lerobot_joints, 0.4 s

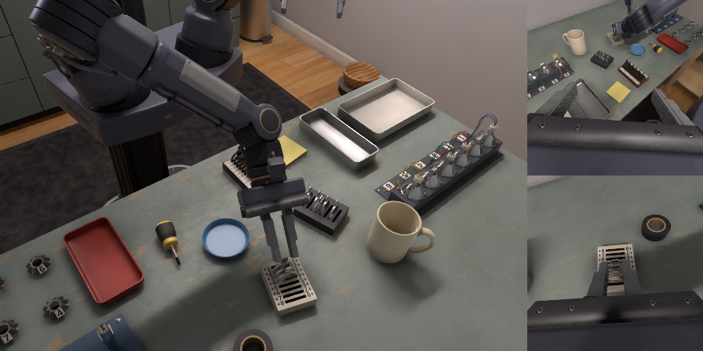R joints 8 55 24 92 65 -57 114, 658 -195 71, 68 -36 -65, -47 -88 0, 20. L joints 19 -14 -2 127 46 55 75, 370 200 283, 51 -67 -54, -81 -59 -2, 110. Torso joints 531. Camera 873 -530 666, -44 54 -72, 73 68 5
{"right_j1.pos": 7.8, "right_j2.pos": 54.9, "right_j3.pos": 24.5, "right_j4.pos": 92.5, "right_j5.pos": 64.7, "right_j6.pos": -56.9, "right_j7.pos": 113.8, "right_grip.pos": 18, "left_j1.pos": 19.4, "left_j2.pos": -14.3, "left_j3.pos": -2.0, "left_j4.pos": 126.6, "left_j5.pos": 46.3, "left_j6.pos": 55.0, "left_j7.pos": 74.5, "left_grip.pos": 100, "t1.pos": 530.7}

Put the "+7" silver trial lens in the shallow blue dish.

{"right_j1.pos": 4.7, "right_j2.pos": 53.3, "right_j3.pos": 26.2, "right_j4.pos": 97.8, "right_j5.pos": 58.8, "right_j6.pos": -57.5, "right_j7.pos": 112.6, "right_grip.pos": 18, "left_j1.pos": 19.4, "left_j2.pos": -14.2, "left_j3.pos": -2.0, "left_j4.pos": 126.6, "left_j5.pos": 46.3, "left_j6.pos": 54.9, "left_j7.pos": 74.3, "left_grip.pos": 100, "t1.pos": 531.2}
